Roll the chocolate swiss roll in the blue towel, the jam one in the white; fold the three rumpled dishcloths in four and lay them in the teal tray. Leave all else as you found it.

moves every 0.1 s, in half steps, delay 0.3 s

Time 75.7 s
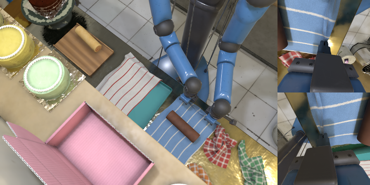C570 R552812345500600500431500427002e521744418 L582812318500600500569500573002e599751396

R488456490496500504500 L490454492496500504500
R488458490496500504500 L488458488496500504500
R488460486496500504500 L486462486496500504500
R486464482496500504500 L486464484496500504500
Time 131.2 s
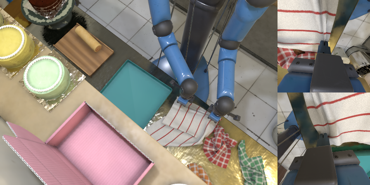C570 R548812343500600499447499415002e520744418 L585812321500600500560500580002e600751400

R502456506488518510500 L484444474486512512500
R500470502494512506500 L486450478486510510500
L492470486492506506500
hold
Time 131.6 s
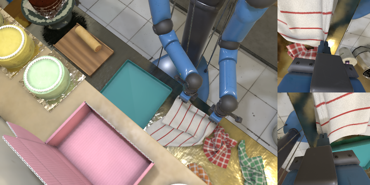C570 R549804344493599493438490422002e520745421 L582802316492599492566511575002e600751399

R498500500500500500500
hold
R500500502
hold
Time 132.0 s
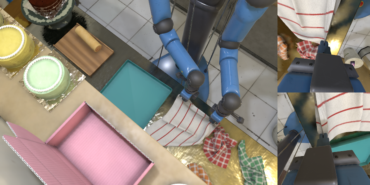C570 R549801344491599491435488425002e521745422 L581797313488598488568517571002e600751399

hold
hold
hold
L498498498500500502500
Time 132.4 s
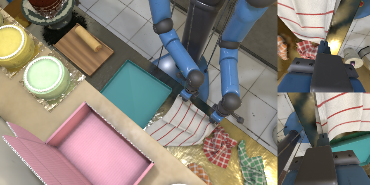C570 R549801344491599491435488425002e521745422 L581797313488598488568517571002e600751399

R498496500494500498500 L494492494498500506500
R494492498488500496500 L488482488496500510500
R490486494482498494500 L482472482494502514500
R488480490478498494500 L478466478494502518500
R488476488476498492500 L478462476492502520500
R488472488476498492500 L478460476488502518500
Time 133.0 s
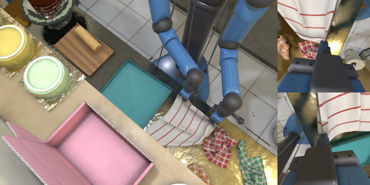C570 R548800344493599487435485425002e520746424 L579795312484598486567521571002e599751398

R486470486478500492500 L480460478486500516500
R486468484478500492500 L482458480484500516500
R484464482478498500500 L482458480484500514500
R482460482478498508500 L482456480484500514500
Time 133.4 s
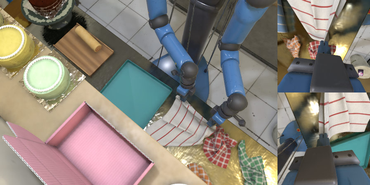C570 R546795341499595469435476428002e515749432 L574787307470594481564535568002e599751396

R480456480478498512500 L480454478484500516500
R478452478480500514500 L480452478484500516500
R478448474480500516500 L480450478484500514500
R476446472480500516500 L480448476484500514500
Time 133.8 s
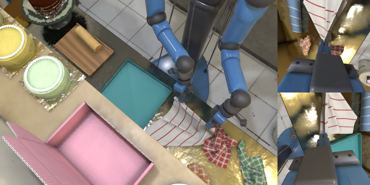C570 R542787337500589454436464432002e513750437 L570778303460587470560549563002e599751396

R476444474482500516500 L478448476486500514500
R476442474482500516500 L478448476486500514500
R474440474482500518500 L476448476484500514500
R474438472482500518500 L476448476484500514500
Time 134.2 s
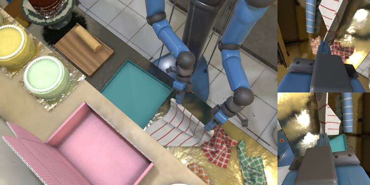C570 R537776332491580441441447438002e513750438 L566767298451578461553563557002e599751395

R474438472484500516500 L478448476488500512500
R474438472484500516500 L478450474490500510500
R472440470484502514500 L476452474490500510500
R472444470486502512500 L474454474490500510500
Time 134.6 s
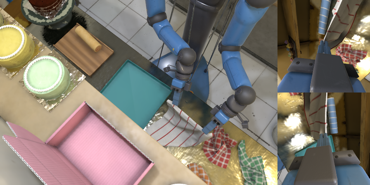C570 R532763326481569431449433446002e514750436 L560756292443567453546574549002e599751392

R472444470488500510500 L474452474490500510500
R472444470490500510500 L476452474490500508500
R470444470488500510500 L476452474490500508500
R472444470488500510500 L476450474490500510500
